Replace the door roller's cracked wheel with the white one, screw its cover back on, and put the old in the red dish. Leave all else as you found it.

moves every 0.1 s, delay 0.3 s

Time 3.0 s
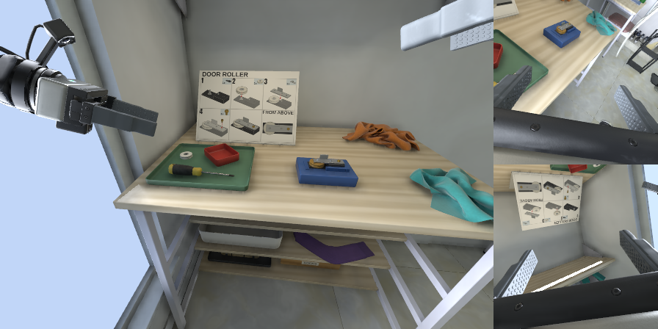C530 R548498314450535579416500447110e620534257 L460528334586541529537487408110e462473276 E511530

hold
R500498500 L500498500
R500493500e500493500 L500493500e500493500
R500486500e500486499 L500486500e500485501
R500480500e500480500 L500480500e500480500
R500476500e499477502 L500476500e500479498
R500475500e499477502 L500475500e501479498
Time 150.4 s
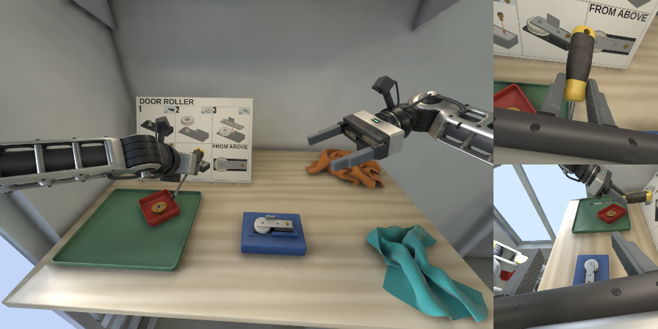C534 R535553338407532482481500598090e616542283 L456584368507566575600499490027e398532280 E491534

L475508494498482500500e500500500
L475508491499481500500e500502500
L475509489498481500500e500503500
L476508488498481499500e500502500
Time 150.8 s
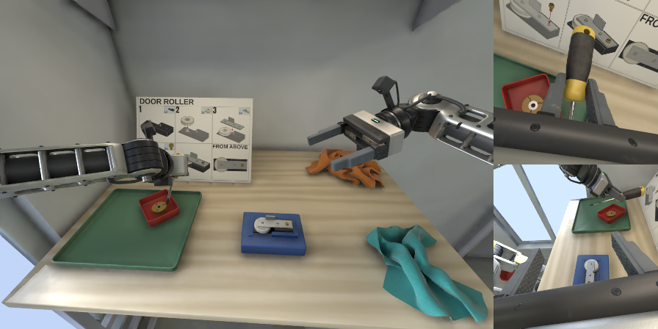C534 R535553338407532482481500598090e615542283 L444588366487568572598500518027e398533280 E491534

L477508487498481499500
L478508485499481500500
L480508484499481500500
L482508482499481500500
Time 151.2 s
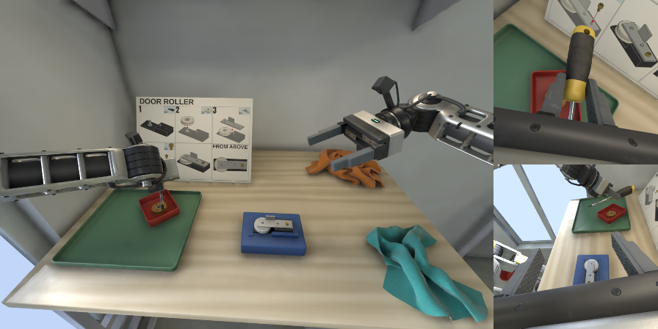C534 R535553338407532482481500598090e615542283 L433591361468570563589499546027e398535280 E491534

L483509480500481500500
L485509478500482501500
L485508478500481501500
L488508477500481501500
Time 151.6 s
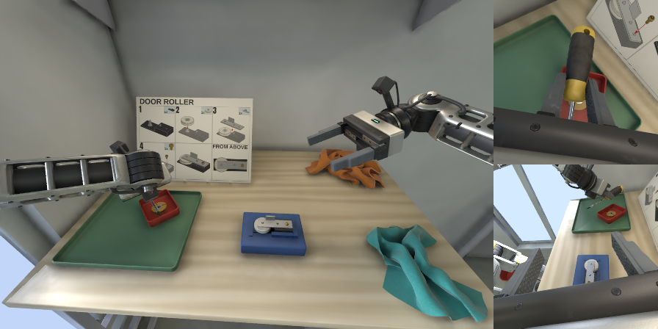C534 R535553338407532482481500598090e616542283 L424595354451571551572500569027e398537280 E491534

L490508477501481501500
L492509476501481501500
L494509475500481501500e505505503
L495509475500482501500e505499504
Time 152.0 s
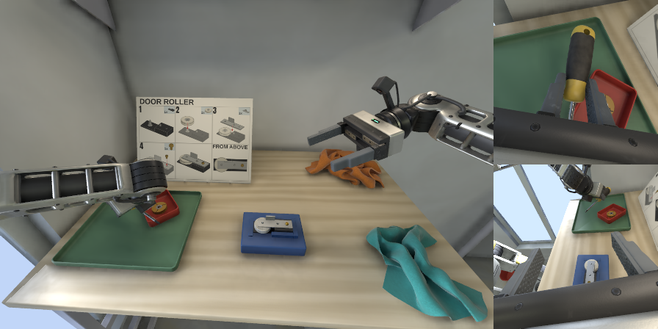C534 R535553338407532482481500598090e616542283 L419599344438570535550500587027e399541281 E491534

L496510477500483502500e508497506
L497514482500485501500e507499505
L498518489500488501500e508504505
L499520495500491500500e509509505
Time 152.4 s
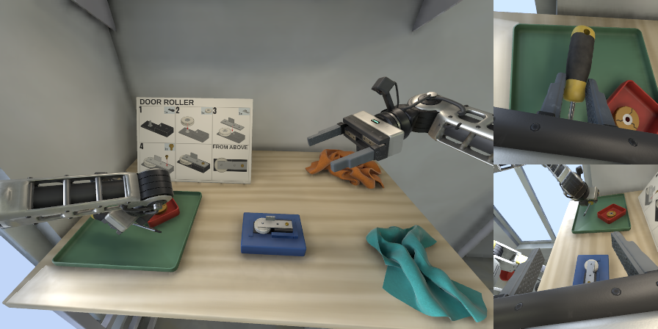C534 R535553338407532482481500598090e615542283 L416603333430569517524500597027e401541282 E491534

L500518498500494500500
L500515499500497500500
L500510500
L500505500500500500523
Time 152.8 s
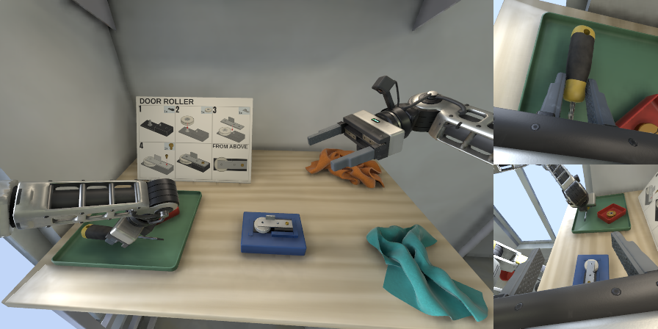C534 R535553338407532482481500598090e615542283 L415611329427568505507500600027e405544284 E491534

hold
hold
hold
hold
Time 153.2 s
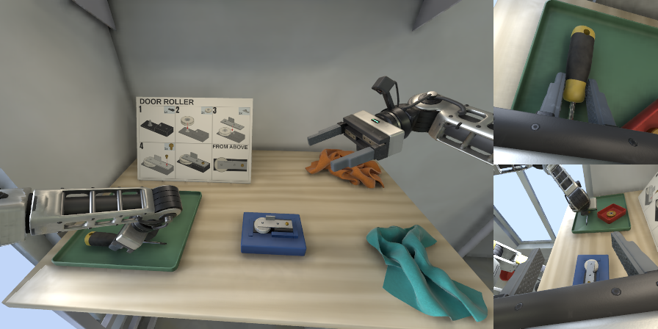C534 R535553338407532482481500598090e615542283 L415614329427568504505500600050e406546284 E491534

hold
L500496500
L500491500
L501484500500501500500
L502480499500502500540
L504479498500506500500
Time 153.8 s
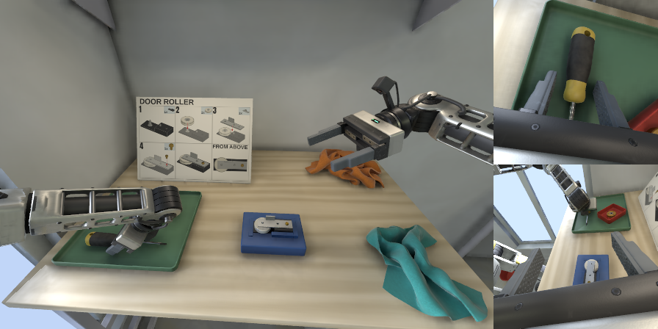C534 R535553338407532482481500598090e615542283 L415613329427568504505500600050e405545284 E491534

L506481498500510500500
L509483497500514501500
L510485496500516501500
L511485496500517500500
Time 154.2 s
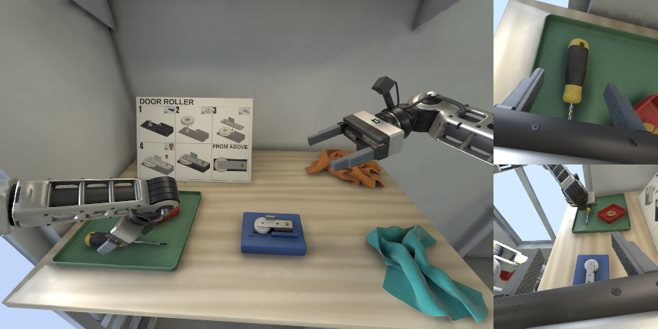C534 R535553338407532482481500598090e615542283 L416606328427568507510500600090e403542284 E491534

L512486496500517500500
L512487497500516501500
L510488497500515501500
L507491497500511500500
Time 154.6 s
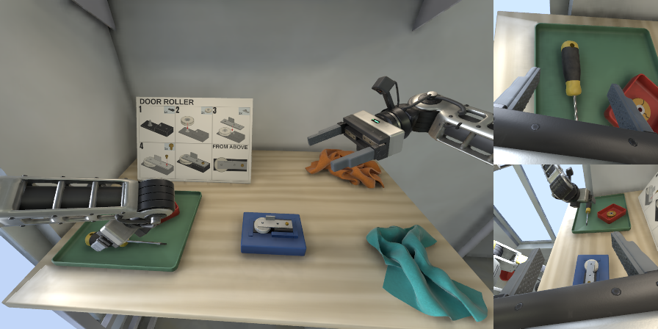C534 R535553338407532482481500598090e615542283 L421598326431567527536500593090e399535281 E491534

L504494498500506500500
L502498500
L501500500500501500500
hold
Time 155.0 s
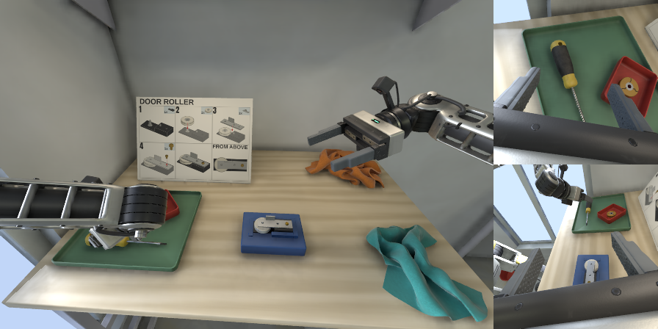C534 R535553338407532482481500598090e615542283 L425594325437567539552500585090e397532279 E491534

L500500500
hold
hold
hold
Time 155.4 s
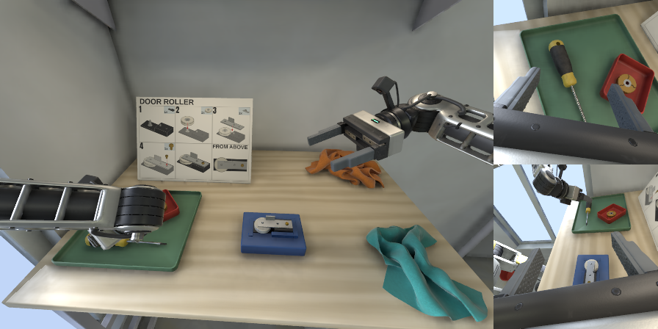C534 R535553338407532482481500598090e615542283 L426593325438567541555500584090e396532279 E491534

hold
hold
hold
hold
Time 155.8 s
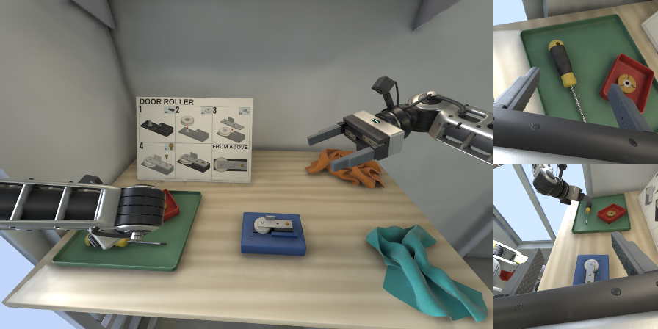C534 R535553338407532482481500598090e615542283 L426593325438567541555500584090e396532279 E491534

hold
hold
hold
hold
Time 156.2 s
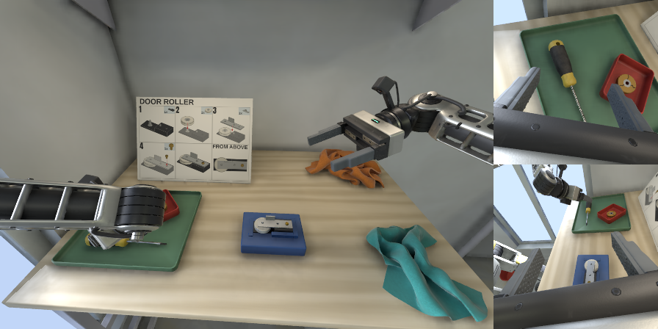C534 R535553338407532482481500598090e616542283 L426593325438567541555500584090e396532279 E491534

done
